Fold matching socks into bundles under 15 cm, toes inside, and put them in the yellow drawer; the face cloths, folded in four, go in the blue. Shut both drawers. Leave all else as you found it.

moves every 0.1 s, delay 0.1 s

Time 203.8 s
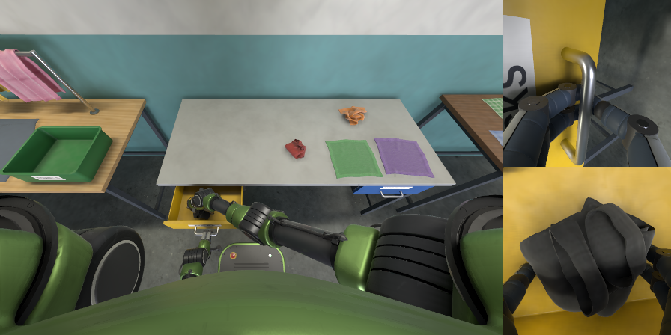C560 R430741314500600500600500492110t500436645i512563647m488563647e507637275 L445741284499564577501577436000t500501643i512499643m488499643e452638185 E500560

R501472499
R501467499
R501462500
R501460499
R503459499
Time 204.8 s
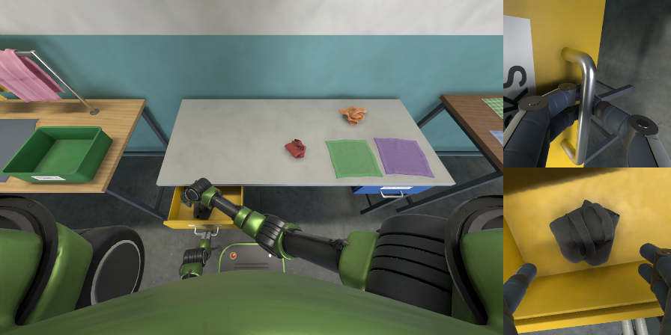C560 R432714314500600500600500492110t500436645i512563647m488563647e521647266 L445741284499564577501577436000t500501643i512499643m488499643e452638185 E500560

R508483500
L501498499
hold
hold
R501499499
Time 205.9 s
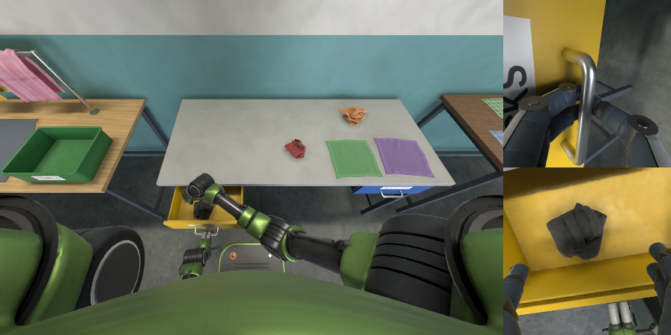C560 R436707315500600500600500492126t500426645i512573647m488573646e524649265 L445741284499564577501577436000t500501643i512499643m488499643e452638185 E500560

R540459514500499500500
R543460515
R545465517
R546470519500499499500
R547474520
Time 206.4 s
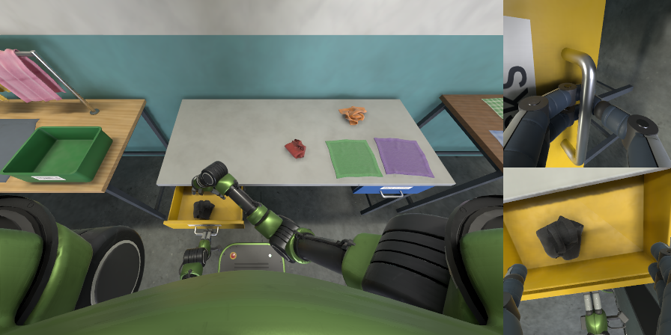C560 R451692321500600500600500493126t500425645i512574647m488574646e532652264 L445741284499564577501577436000t500501643i512499643m488499643e452638185 E500560

R548477522500499499500
R549479524500499500500
R550481526
R551482528500499500500
R552483530
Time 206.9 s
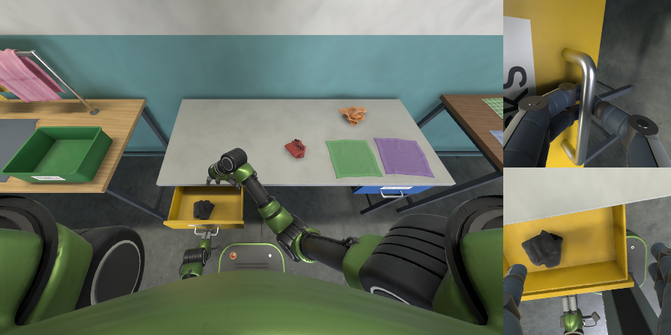C560 R469684331500600500600500494126t500425645i512574647m488574646e538653265 L445741284499564577501577436000t500501643i512500643m488499643e452638185 E500560

R552484531
R553485532500499499500
R553486533
R553487533
R554489533501499500500
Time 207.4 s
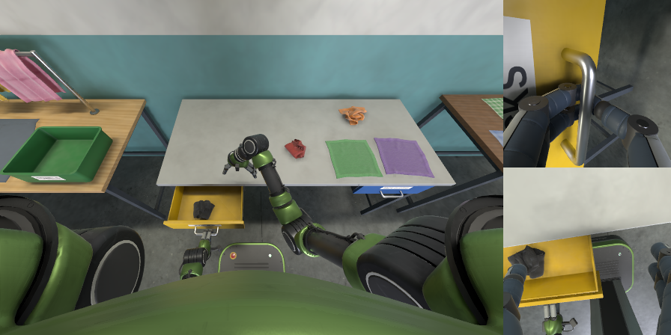C560 R488678343500600500600500495126t500425645i512574647m488574646e542653270 L445741284499564577501577436000t500501643i512500643m488499643e452638185 E500560

R554491533
R554493533501499500500
R553494533500499499500
R552496533
R552497532500499499500
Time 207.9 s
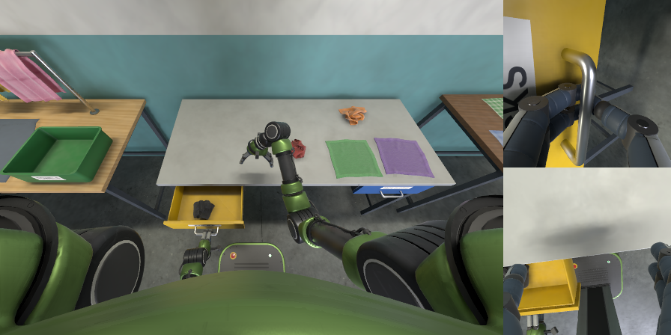C560 R508675356500600500600500496126t500425645i512574647m488574646e547651277 L445741284499564577501577436000t500501643i512500643m488499643e452638185 E500560

R553499532500498500500
R554499532
R554499533500498500500
R554500533
R554500533
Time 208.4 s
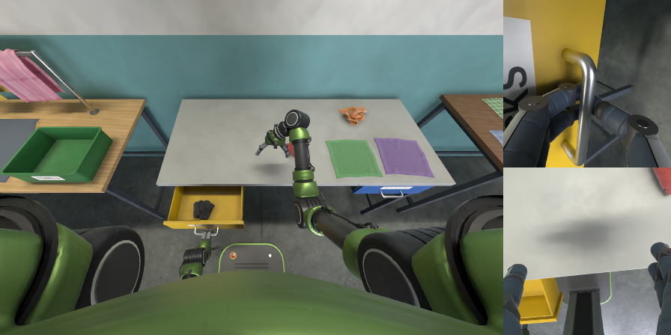C560 R528675369500600500600500498126t500425645i512574647m488574646e552647286 L445741284499564577501577436000t500501643i512500643m488499643e452638185 E500560

R553500533501498499500
R553500533
R551501532501498500500
R550501531500498500500
R548503530
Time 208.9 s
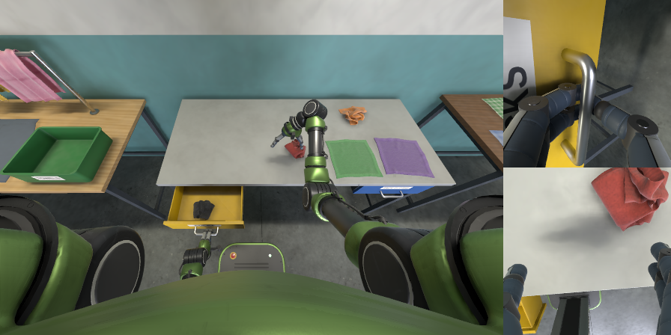C560 R548676382500600500600500501126t500425645i512574647m488574646e559640297 L445741283499564577501577436000t500501643i512500643m488499643e452638185 E500560

R544508528500498499500
R539514525
R532520520501498500500
R525521516
R516516510
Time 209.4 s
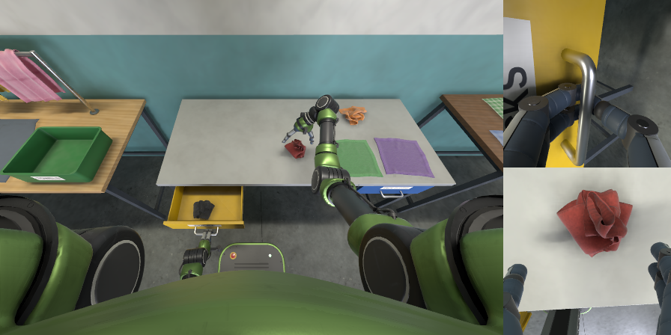C560 R563680393500600499600500503126t500425645i512574647m488574646e567631308 L445741283499564577501577436000t500501643i512500643m488499643e452638185 E500560

hold
hold
hold
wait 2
R501504500
R502508502502501500500
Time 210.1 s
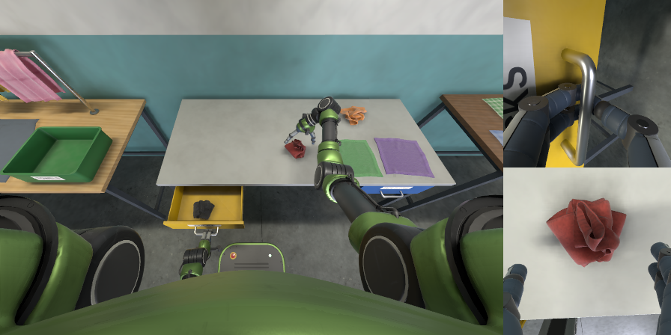C560 R566684395500600500600500503126t500425645i512574647m488574646e569628310 L445741283499564577501577436000t500501643i512500643m488499643e452638185 E500560

R503514504503503500500
R503518504504504500500
R503522504505504500500
R503523504505504499500
R502524503504503500500
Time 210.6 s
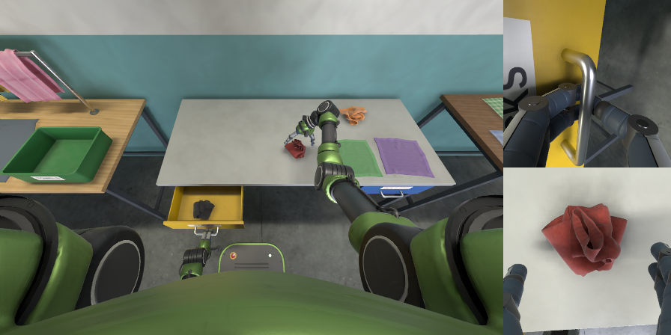C560 R567689397500600504600500500126t500425645i512574647m488574646e569628310 L445741283499564577501577436000t500501643i512500643m488499643e452638185 E500560

R501523503503503500500
R500524502502502500500
R500523501
R500523501
R500521500
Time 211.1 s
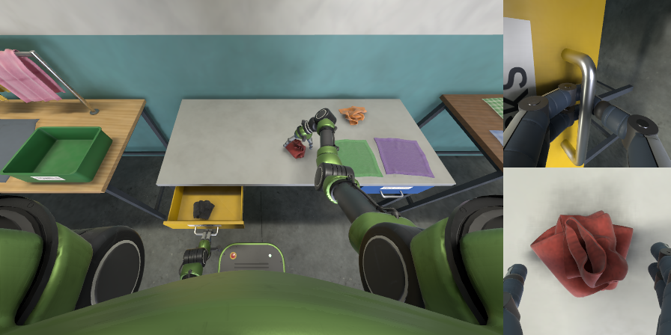C560 R567699398500600507600500497126t500425645i512574647m488574646e569628310 L445741283499564577501577436000t500501643i512500643m488499643e452638185 E500560

R500518500
R500515499
R500510499
hold
hold
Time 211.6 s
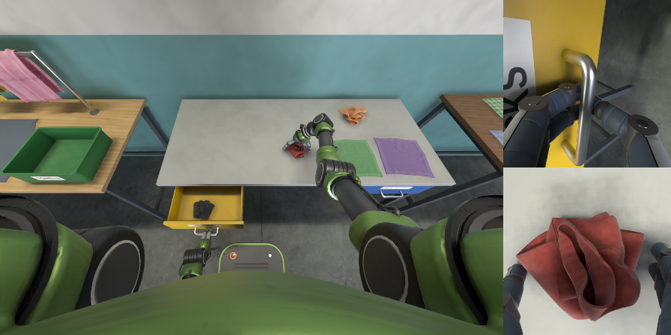C560 R567706399500600507600500497126t500425645i512574647m488574646e569626312 L445741283499564577501577436000t500501643i512500643m488499643e452638185 E500560

hold
hold
Rt500509500i500492500m500491500
Rt500512500i500488500m500488500
Rt500512500i500489500m500488500
Rt500511500i500489500m500489500
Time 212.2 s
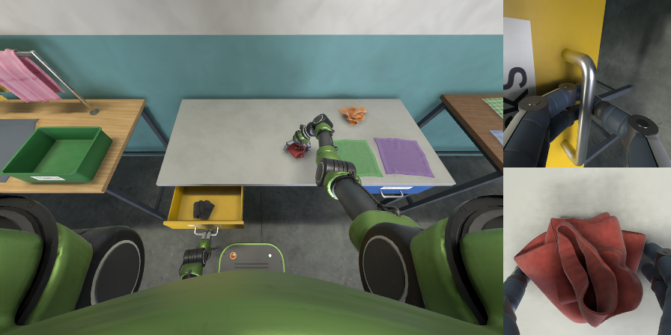C560 R567706399500600508600500497113t500434646i512565647m488564647e569626312 L445741283499564577501577436000t500501643i512500643m488499643e452638185 E500560

Rt500511500i500489500m500489500
Rt500511500i500489500m500489500
Rt500511500i500489500m500489500
Rt500511500i500489500m500489500
Rt500511500i500489500m500488500
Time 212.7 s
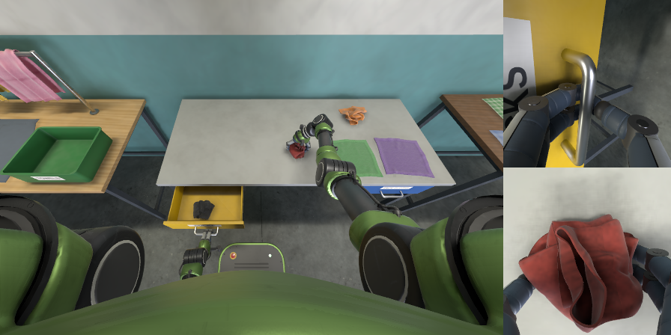C560 R567706399500600508600500497080t500451646i512548647m488548647e569626312 L445741283499564577501577436000t500501643i512500643m488499643e452638185 E500560

Rt500511500i500489500m500488500
Rt500511500i500488500m500488500
Rt500511500i500488500m500489500
Rt500513498i500490499m500490499
Rt500527492i500480495m500479495
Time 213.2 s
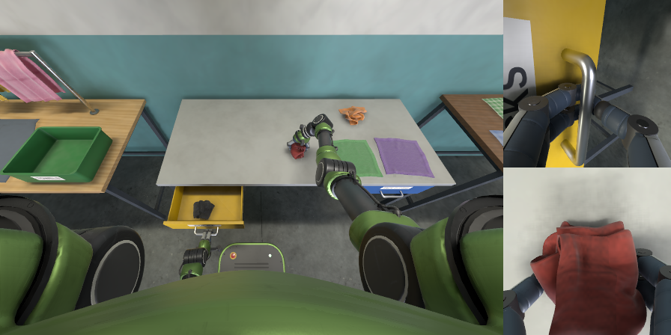C560 R567706399500600507600500497052t500465646i512534647m488534647e569626312 L445741283499564577501577436000t500501643i512500643m488499643e452638185 E500560

Rt500533487i500474492m500473492
Rt500524491i500480494m500479494
Rt500509499i500490499m500490499
Rt500500502i500497501m500497501
Rt500498503i500499502m500499502
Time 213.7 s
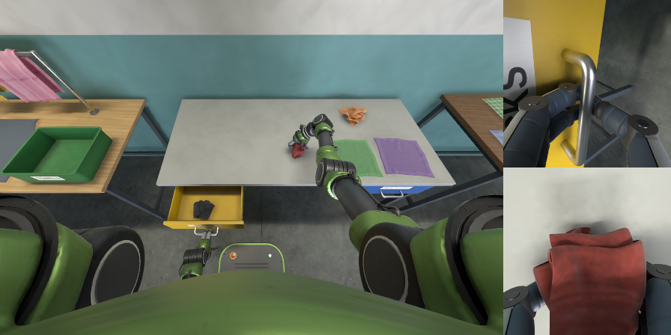C560 R567706399500600508600500497015t500486642i512518644m488517644e569626312 L445741283499564577501577436000t500501643i512500643m488499643e452638185 E500560

Rt500498502i500499501m500499501
Rt500498502i500499501m500500501
Ri500499500
Rt500499501
Rt500499501i500500501
Rm500500501
hold
hold
Rm500499500
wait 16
R500488497
R499477495
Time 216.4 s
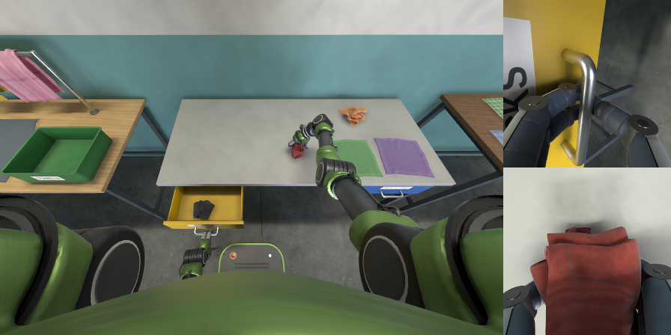C560 R567706399500600507600500497022t500481645i512520647m488519647e569626312 L445741283499564577501577436000t500501643i512500643m488499643e452638185 E500560

R497465491
R494460487
R489461483
R482466479
R473473474
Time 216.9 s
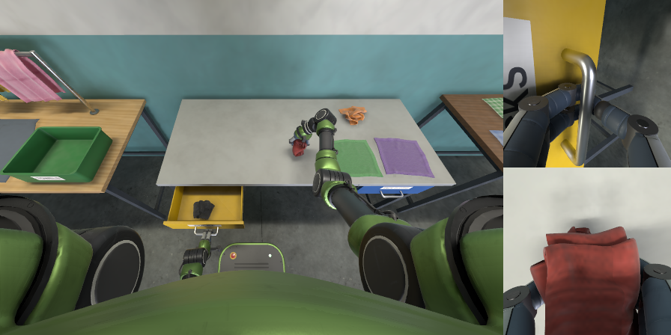C560 R565693394500600508600500497022t500481645i512520647m488518647e567634304 L445741283499564577501577436000t500501643i512500643m488499643e452638185 E500560

R465477470
R458481467
R454485466
R454489465
R455493466
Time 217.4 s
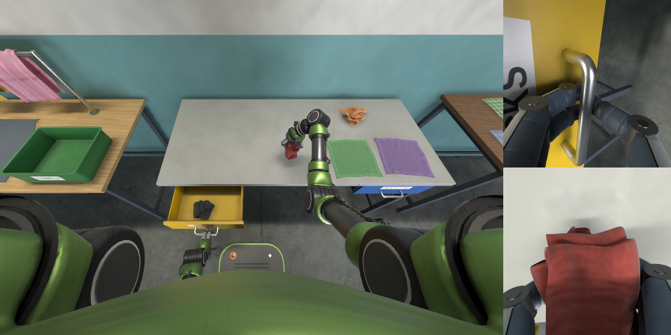C560 R551686384501600508600500497022t500481645i512520647m488518647e562642295 L445741283499564577501577436000t500501643i512500643m488499643e452638185 E500560

R457496466499499500500
R458499466498499501500
R459500466
R459500465498499501500
R459500465498499500500
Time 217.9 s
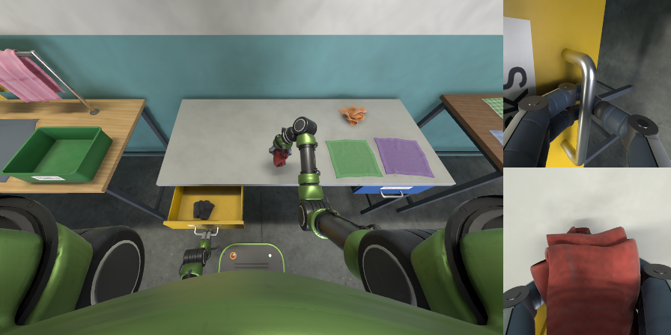C560 R535685371500600507600500497022t500481645i512520647m488518647e556648284 L445741283499564577501577436000t500501643i512500643m488499643e452638185 E500560

R459500465498499500500
R459500465498499500500
R459500465498499501500
R459500466498499501500
R459500465
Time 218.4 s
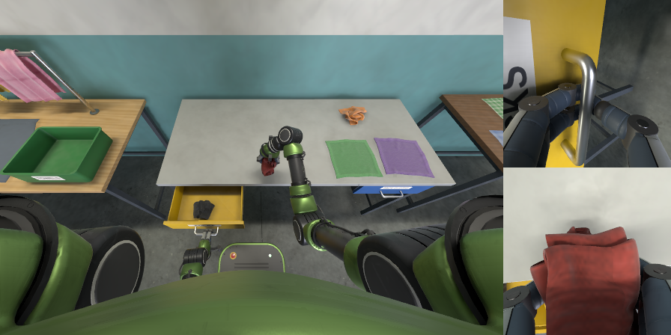C560 R519685358500600504600500499022t500481645i512520647m488518647e551652275 L445741284499564577501577436000t500501643i512500643m488499643e452638185 E500560

R460500465498499500500
R460501465
R460501466498499500500
R460501466498499501500
R460501467
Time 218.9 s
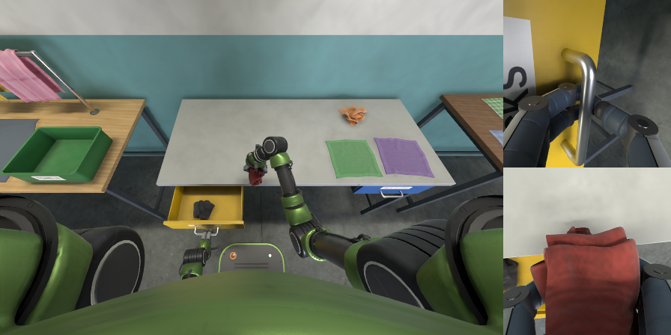C560 R502686344501600502600499500022t500481645i512520647m488518647e548654266 L445741284499564577501577436000t500501643i512500643m488499643e452638185 E500560

R460502466498500501500
R459505466
R457508464
R456513463
R455516462
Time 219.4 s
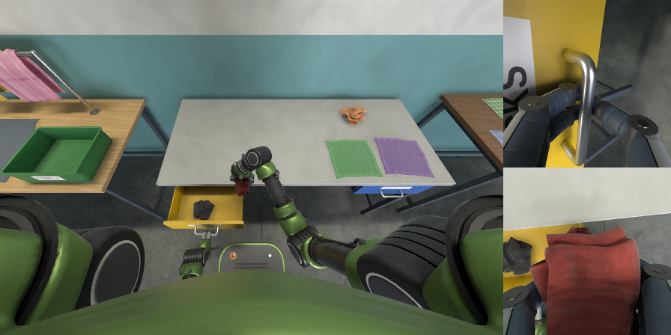C560 R488688332500600500600500500022t500481645i512520647m488518647e547655261 L445741284499564577501577436000t500501643i512500643m488499643e452638185 E500560

R456520464
R459524465
R464527470
R469529475
R476531482
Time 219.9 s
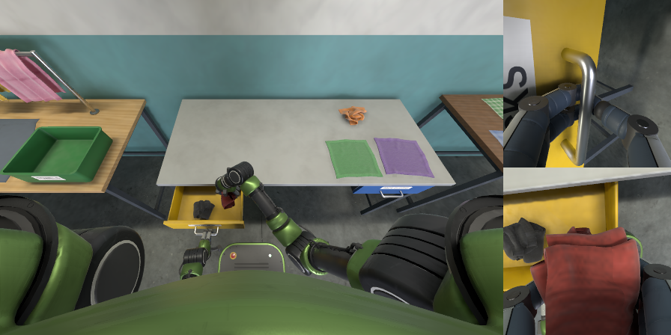C560 R472696319501600500600499500022t500481645i512520647m488518647e546656256 L445741284499564577501577436000t500501643i512500643m488499643e452638185 E500560

R482535487
R488541492
R492547495
R495552497
R497554498
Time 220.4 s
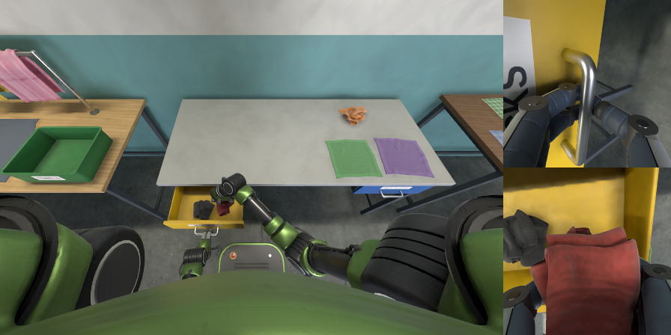C560 R466711315500600500600500500022t500481645i512520647m488518647e545656255 L445741284499564577501577436000t500501643i512500643m488499643e452638185 E500560

R499553499
R500552499
R501550499
R501547499
R501540499
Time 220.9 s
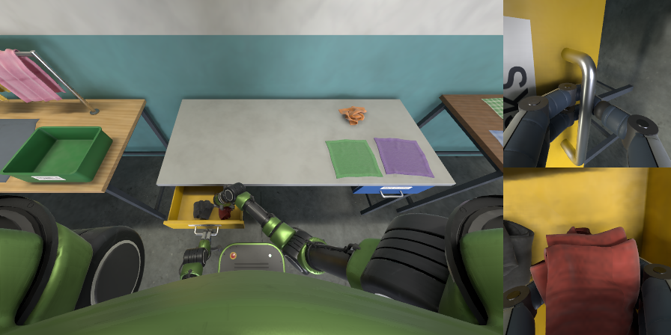C560 R465732315500600499600500500022t500481645i512520647m488518647e543655257 L445741284499564577501577436000t500501643i512500643m488499643e452638185 E500560

R501532500
R501521499
hold
hold
hold
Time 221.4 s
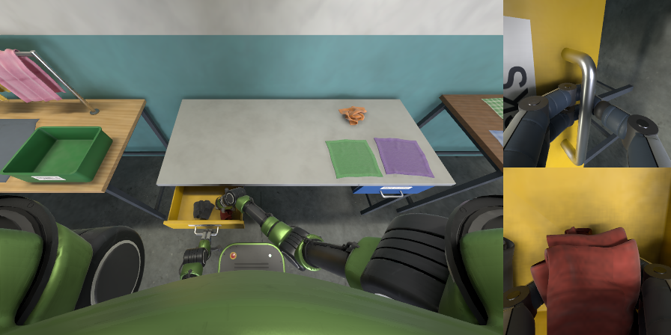C560 R465742315500600500600500500022t500481645i512520647m488518647e540655259 L445741284499564577501577436000t500501643i512500643m488499643e452638185 E500560

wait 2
Rt500500501m500500499
Rt500490502i500509501m500509501
R500500500t500473502i500526501m500527502
Rt500462500i500537500m500538501
Rt500468499i500532499m500533499
Rt500481498
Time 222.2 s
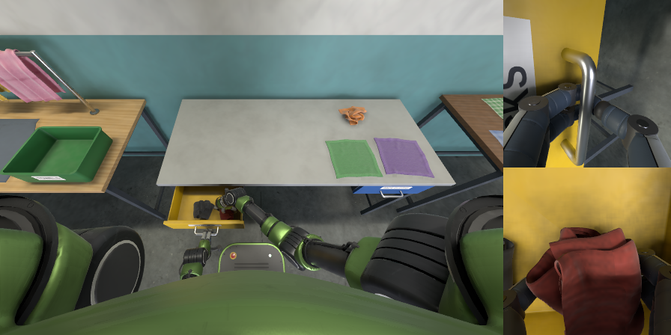C560 R465742315500600500600500500087t500447647i512551648m488551649e540655259 L445741284499564577501577436000t500501643i512500643m488499643e452638185 E500560

R501500499
Ri500503499
hold
hold
hold
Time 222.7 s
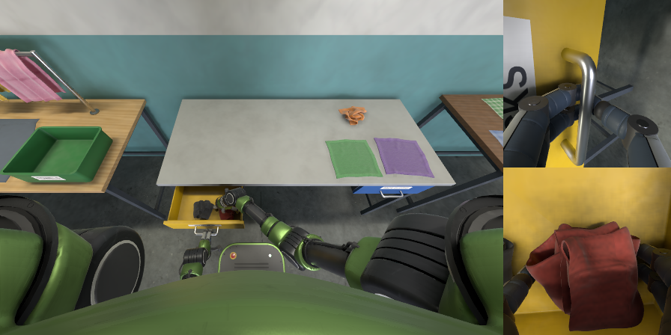C560 R465742315500600500600500500102t500440646i512559647m488559647e540655259 L445741284499564577501577436000t500501643i512500643m488499643e452638185 E500560

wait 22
R501496499
R501492499
R501485499
R500479500
R500473500
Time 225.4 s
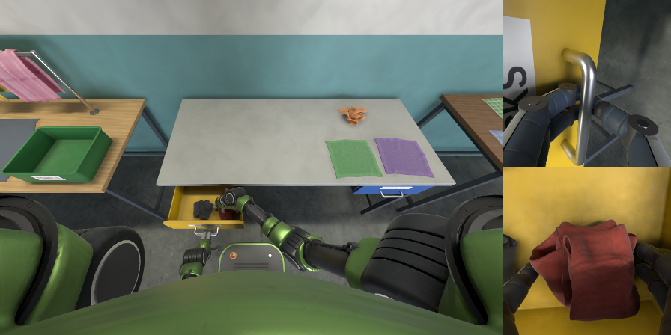C560 R465740315500600500600500500103t500440646i512559647m488559647e541655259 L445741284499564577501577436000t500501643i512500643m488499643e452638185 E500560

R501468499
R501463499
R501460499
R501459500
R501459499
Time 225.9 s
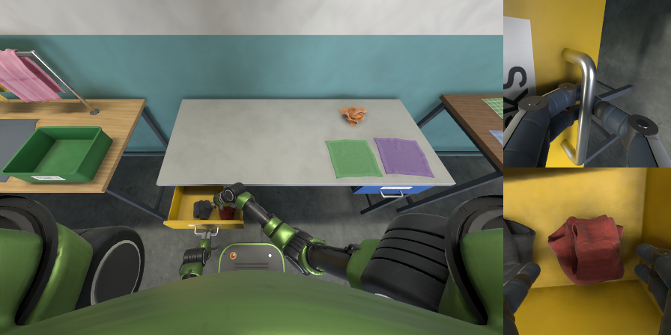C560 R465727315500600500600500500103t500440646i512559647m488559647e543656256 L445741284499564577501577436000t500501643i512500643m488499643e452638185 E500560

R501459500
R500460499
R500464500
R500470500
R500479499
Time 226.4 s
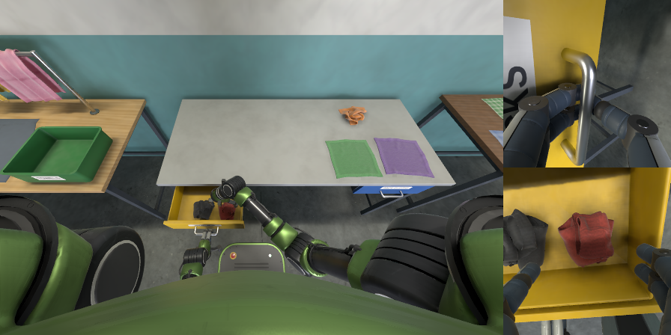C560 R465712315500600500600500500103t500440646i512559647m488559647e545656255 L445741284499564577501577436000t500501643i512500643m488499643e452638185 E500560

hold
R501495499
hold
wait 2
R504498499500498499500t500503500i500496500m500496500 L501498502501500500500
R507496499501496498500t500511500i500488500m500489500 L501497506503500500500
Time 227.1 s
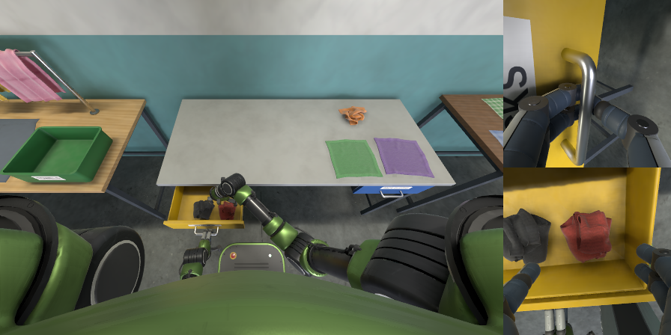C560 R465708315500600500600500500103t500440646i512559647m488559647e545656255 L445741284499564577501577436000t500501643i512500643m488499643e452638185 E500560

R512494498501494497500m500489500 L501497511505500500500
R516492498501492497500t500511500i500488500m500489500 L500497516506500500500
R519491498501491496500t500511500i500488500m500488500 L500497519507500500500
R520491498501491496500t500511500i500488500m500488500 L500497522507500500500
R520492498501491496500t500511500i500488500m500488500 L501496522507500500500
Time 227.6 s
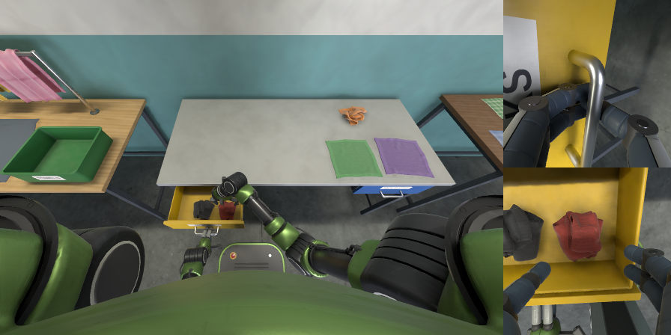C560 R470706315504600501600496509071t500455646i512543647m488544647e546656255 L445741288499559580501580441000t500501642i512501643m488501642e451639187 E500560

R520492498501490496500t500511500i500489500m500489500 L500496527507500500500i500515491
R520492499500490496500t500505499i500496499m500496499 L500496529507500501500t500475482
R520492500500490496500t500516496i500488498m500488498 L500496530508500501500t500476484i500513492m500513493
R520493500500491495500t500504499i500497500m500497500 L500496530508500501500t500479487i500511494m500510495
R520494500501491495500t500514497i500489498m500489498 L500496529508500500500t500483490i500508496m500507496
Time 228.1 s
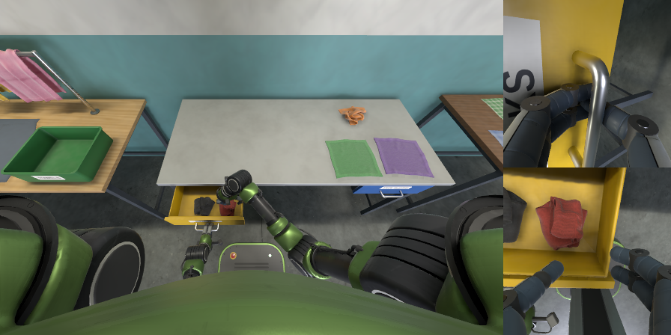C560 R477703315508600503598492520047t500468645i512531646m488532646e548656254 L445741294499553585501585447000t500501642i512502642m488502642e449641190 E500560

R520495499501491495500t500496502i500503501m500502501 L500496529509500500500t500486492i500505497m500505497
R520495499501490496500 L500496529509500500500t500489495i500503499m500503499
R520495499501490496500 L500496529509500500500t500487494i500504498m500504498
R520496499501491496500 L500496529509500500500t500486493i500506497
R520496500501491496500 L500497529509500500500t500487494i500505498m500504498
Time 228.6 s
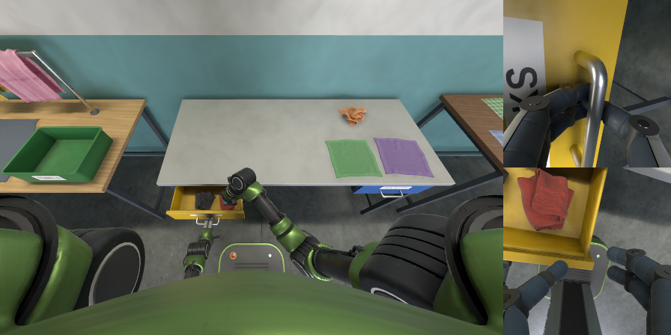C560 R484701314513599506594486532042t500470646i512529646m488529646e549657253 L444740302499545589501589455000t500503643i512500643m488500643e449644195 E500560

R520497500501491496500t500499500m500501500 L500496530509500500500t500494497i500499500m500498500
R520498500501490495500 L500497530509500500500t500501500i500494502m500493502
R521499499501489495500 L500496529509500500500i500493502
R521500499502488495500 L500497529509500500500t500496498i500498501m500497501
R521500499503487495500 L500497529509500500500t500483491i500508496m500507497
